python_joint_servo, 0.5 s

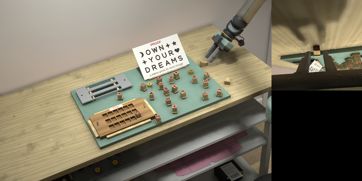R joints 114 46 18 106 50 44 -134, 108 -518 36, 70 -10 -71, 14 99 0, 31. Torso joints 514. Base. Camera 970 829 1107, -26 -75 -61, -91 41 -12
arm.servo_j([1.984, 0.802, 0.308, 1.850, 0.869, 0.771, -2.344])
arm.gripper.move(0.031)
torso.move(0.514)
base.move(0.000, 0.000, 0.000)

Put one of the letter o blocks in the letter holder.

arm.servo_j([1.960, 0.846, 0.322, 1.839, 0.885, 0.729, -2.358])
arm.gripper.move(0.000)
